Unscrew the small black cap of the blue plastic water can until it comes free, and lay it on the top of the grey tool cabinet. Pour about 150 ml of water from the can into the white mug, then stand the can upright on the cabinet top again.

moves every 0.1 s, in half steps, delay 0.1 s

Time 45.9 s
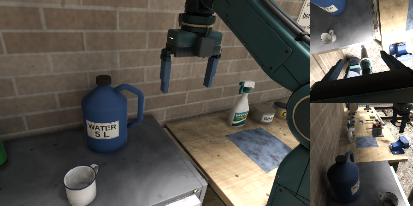C528 R522546355500600500591500541110

hold
R495500505
R487502514502500500462
R471506529504498501500
R456508544505498503500
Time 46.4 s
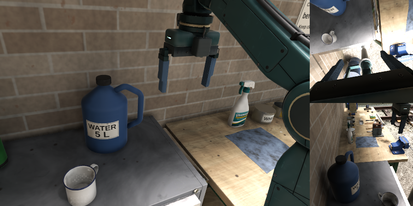C528 R520547357500600501591500542110

R438510558505496503500
R426514570507496504500
R418516578511496506500
R413516579513494507500
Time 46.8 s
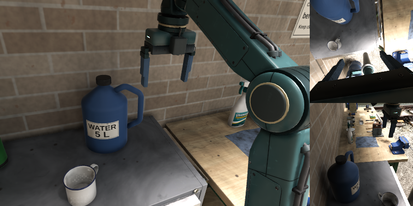C528 R506549370497600506590500544084

R413516579512494509500
R413516579514494509500
R413518581518492510500
R413518579520492511500
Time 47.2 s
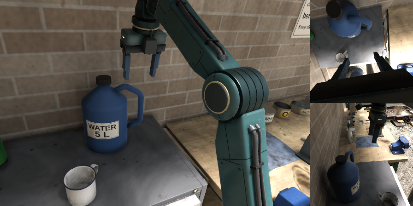C528 R488552386491598516588500548072

R413518579522492513500
R411518579521490515500
R417516572522490513500
R427516564520492512500
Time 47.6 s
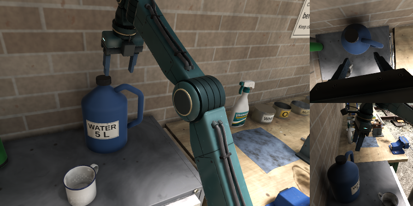C528 R469556404480593530584500554072

R443510547518494510500
R461508530513496507500
R478504518507498504500
hold
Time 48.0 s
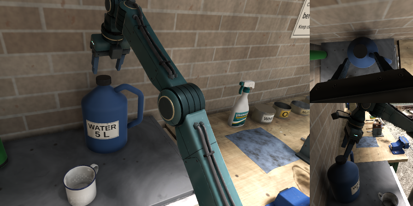C528 R462558409475590536582500557072

hold
hold
R497516503500500500497
R494534509500500500494
R489552514
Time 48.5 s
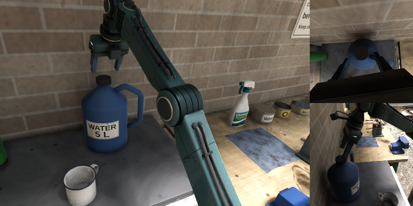C528 R461560410475590536582500557072

R488560518500500500492
R488552516
R491534512
hold
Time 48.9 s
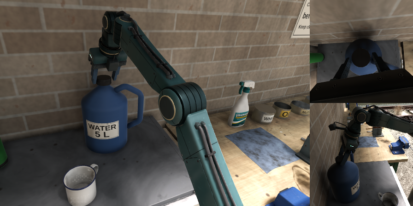C528 R459570413475590536582500557064

R500506502
hold
R500500500500500500460
R500498500500500500460
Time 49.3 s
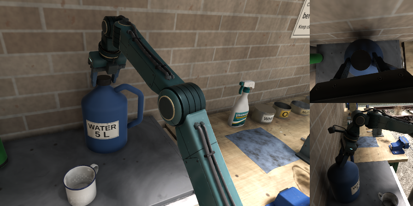C528 R459571413475590536582500557064

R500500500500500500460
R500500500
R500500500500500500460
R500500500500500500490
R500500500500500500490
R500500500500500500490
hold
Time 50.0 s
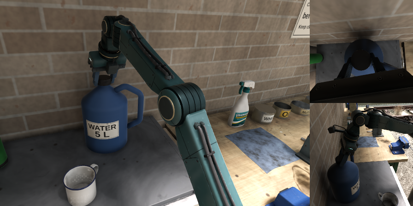C528 R459571413475590536582500557051

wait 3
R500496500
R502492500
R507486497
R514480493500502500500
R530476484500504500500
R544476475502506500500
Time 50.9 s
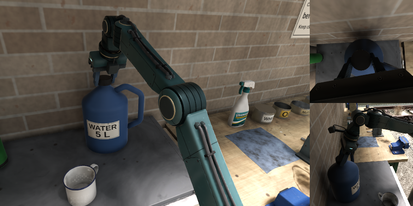C528 R460571413476590536583500556051

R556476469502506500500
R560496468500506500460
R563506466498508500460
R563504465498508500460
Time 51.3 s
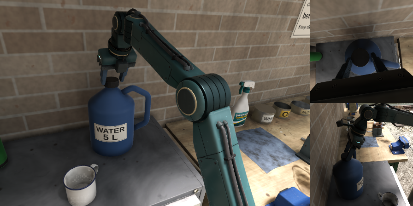C528 R471567407476589538585500553059

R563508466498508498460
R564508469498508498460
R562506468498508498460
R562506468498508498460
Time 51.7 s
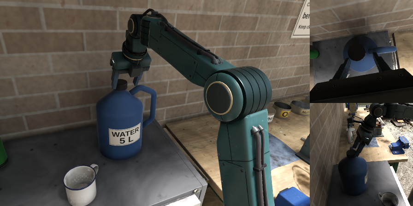C528 R482568400478589540587500548069

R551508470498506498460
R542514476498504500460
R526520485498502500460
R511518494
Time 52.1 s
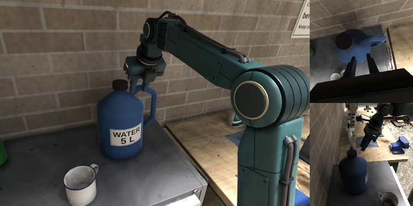C528 R492569395479589540589500545029

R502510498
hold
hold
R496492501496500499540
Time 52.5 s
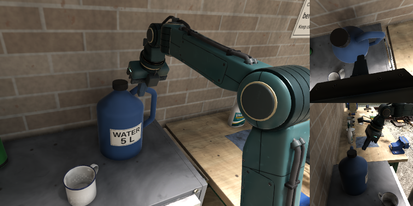C528 R493571395480590539589500545000

R491484502493498496540
R484474507489496494540
R477466509486494491540
R468468516482494490540
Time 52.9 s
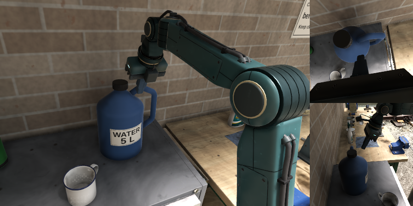C528 R490566396483593533588500547024

R459478518482494490540
R457490519484494490529
R457496519486496491500
R458506522487496493497
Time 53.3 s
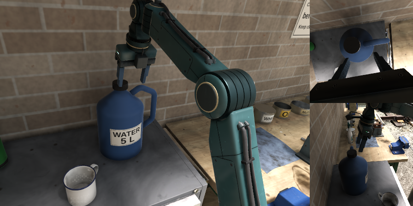C528 R483563399488597522587500550071

R465516521491498496500
R471526518493498496494
R482534517
R488538516
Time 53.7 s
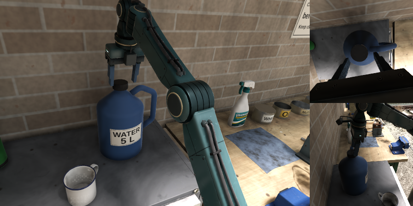C528 R477567403491598516586500551065

R494530511
R496518507
hold
R500502502
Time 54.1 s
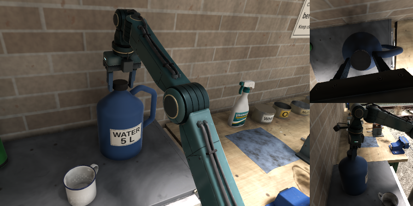C528 R475572405491598515586500552065

R500500500500500500460
R500500500500500500460
R500500500500500500460
R500500500500500500460
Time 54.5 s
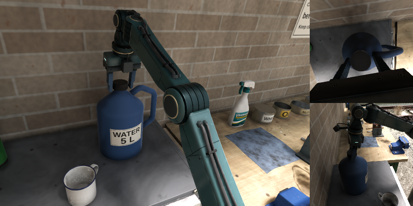C528 R475572405491598515586500552051

R500500500500500500490
R500500500500500500490
R500500500500500500490
hold
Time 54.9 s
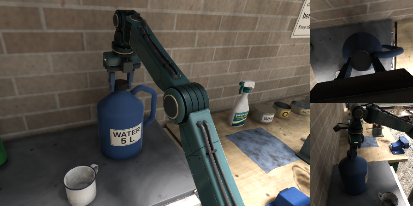C528 R475572405491598515586500552051

hold
hold
hold
R500498500
R500494500
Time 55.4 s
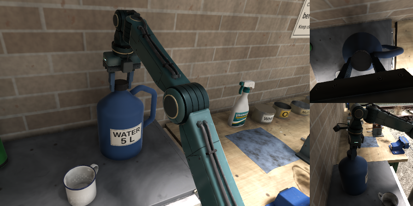C528 R475572405491598515586500552051

R502486498
R505480497
R514474491
R524472483502502500500
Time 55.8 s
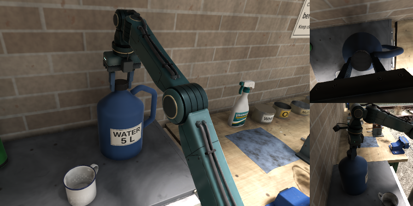C528 R476572405491599515586500552051

R534474477502504500500
R541470470502506500500
R544474469
R544480467500504500500
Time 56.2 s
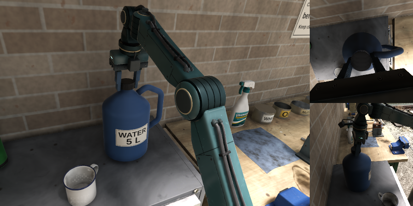C528 R483569400491598516587500549051

R544490469500504500500
R541490472500506500500
R533494479
R524500485502502500500
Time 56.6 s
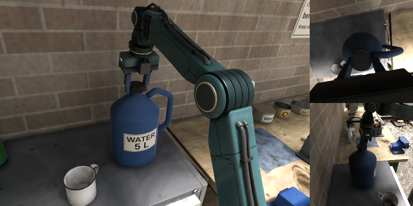C528 R491569394492598515589500546051

R514506491
R508508493
R505506497
R502500498
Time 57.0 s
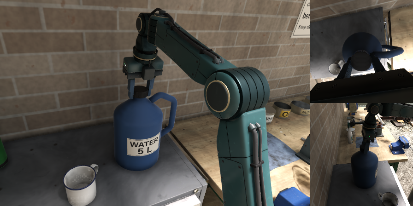C528 R493572393492598516589500546051

R500500500
hold
hold
R500490500500500500500
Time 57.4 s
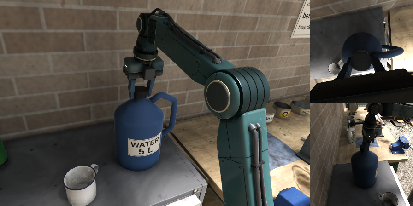C528 R493572393492598516589500546051

hold
hold
R500490498
hold
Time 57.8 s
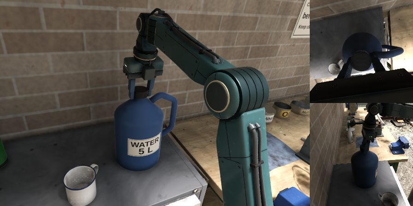C528 R493572393492598516589500546051

hold
hold
hold
R500500500500500500517
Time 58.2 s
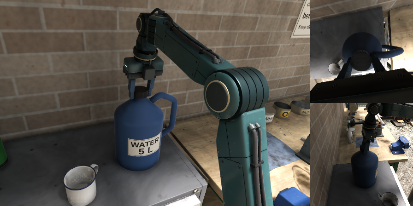C528 R493572393492598516589500546051

R500504500
R498508500
hold
hold
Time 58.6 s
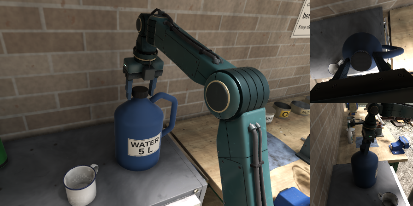C528 R493573393492598516589500546068

R500504500
hold
hold
R500498500
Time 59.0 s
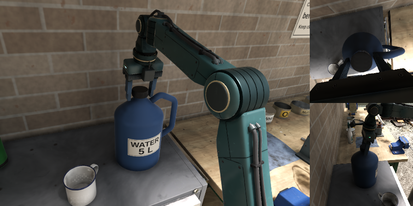C528 R493573393492598516589500546068

hold
R500496500498500500500
R500492498491500496500
R502488498481502492500
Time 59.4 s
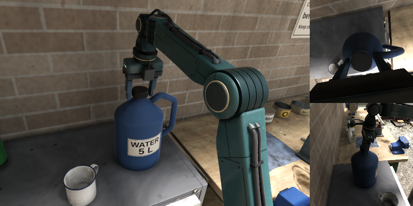C528 R493572393494599512589500546068

R502486498478500489500
R500486500478500489500
hold
R500498500495500497500
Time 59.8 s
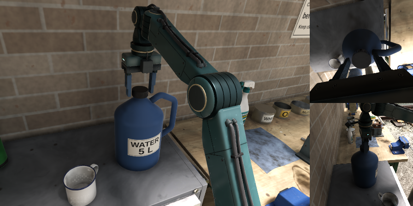C528 R493570393500600501589500546068

hold
hold
R500500500500502500500
R502502500500514500500
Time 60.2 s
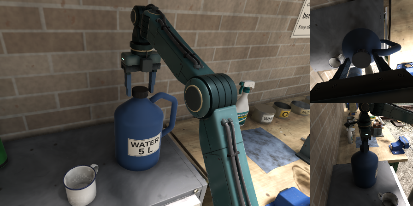C528 R493570393500600500590500545068

R502504500500532500500
R502502500500560500500
R500500500500586500500
R500500500500600500500
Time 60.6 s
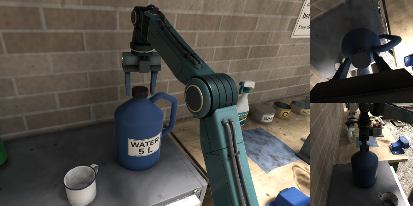C528 R493570393500600500600500501068

R500502500500604500500
R500502500500604500500
R500500500500604500500
R500500500500604500500
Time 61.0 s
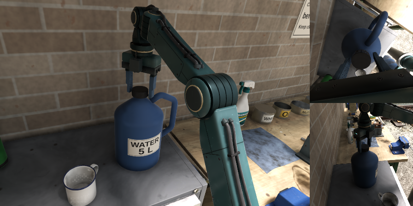C528 R493570393500600500582500442068

R500500500500596500500
R500502500500564500500
hold
R500500500500506500500
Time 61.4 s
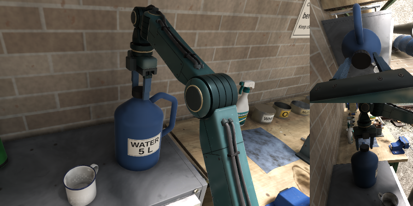C528 R493571393500600500547500412068

R500498500500500500460
R500500500500500500460
R500500500500500500460
hold
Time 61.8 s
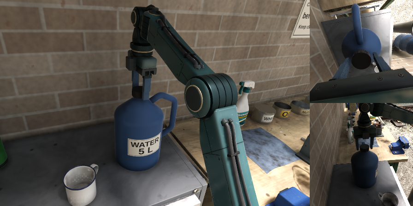C528 R493570393500600500547500412051

R500500500500500500460
R500500500500500500490
R500500500500500500490
R500500500500500500490
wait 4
R500506502
R500510502
R499516504
R499518504
R499520504
hold
hold
R497526505
R497532505
R497534505
R497534505500492500500
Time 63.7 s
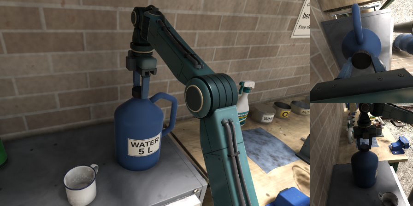C528 R493570393500600500547500412051

R497534505500460500500
R497534505500420500500
R497534505500394500500
R497534505500388500500
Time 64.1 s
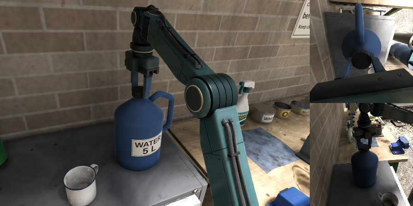C528 R493570393500600500578500438051

R496534507500414500500
R496534507500452500500
hold
hold
